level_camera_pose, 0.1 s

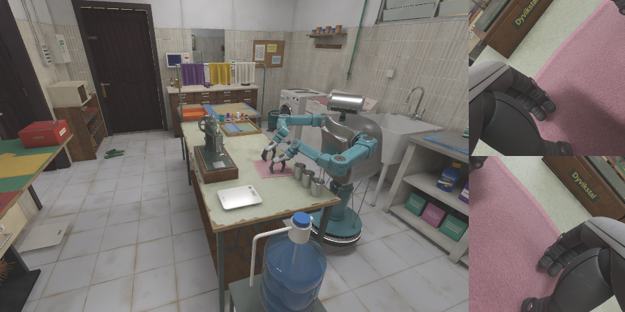R 262 754 1413, 0 100 0, -93 0 -38, 40, tips 15 19 124, 21 75 125, 4 74 125. L 293 753 1240, 0 100 0, 100 0 4, 40, tips 15 -19 124, 21 -74 126, 4 -74 125. Base. Camera 1576, 0 46 89, 100 -1 0
R566688603500600500407500462040t500500500i500500500m500500500 L573688560500600500600500504040t500500500i500500500m500500500 B500500500

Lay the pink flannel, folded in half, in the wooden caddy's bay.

R566690603499600499407499462040t500499500m500501500 L573690560499600500600501504040t500501500
